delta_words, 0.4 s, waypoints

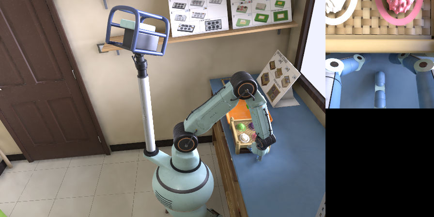R 406 1154 1047, 3 88 47, 84 23 -49, 34, tips 0 -26 147, 22 13 147, -20 12 146. Base. Camera 1181, -8 58 81, 99 14 0

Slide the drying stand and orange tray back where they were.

R away 7 tipaway 0 close 1t500501500i500498500m500500500 B500500500
